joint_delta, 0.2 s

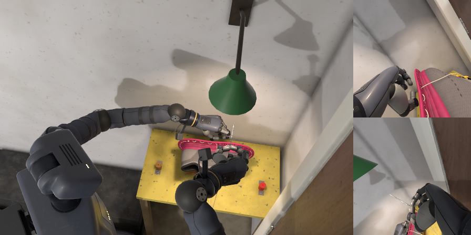R joints 103 49 -52 124 67 -89 130, 491 -114 626, 48 75 -45, 82 -56 -6, 0, tips 18 39 107, 19 51 108, 7 45 63, -10 43 56, -22 42 51. L joints 40 32 -39 90 62 -35 -12, 660 91 215, 38 -39 -84, -65 53 -55, 5, tips 18 -32 106, 18 -62 108, 6 -44 74, -10 -40 66, -21 -39 60. Torso joints 768. Base. Camera 119 -448 1487, 28 47 -83, 87 -50 1

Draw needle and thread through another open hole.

R484457447491474479499500t501512493i503488492m500500501r500500500l500500500 L500500500499502500498499t500500500i500499500m500500500r500500500l501500499 B500500500
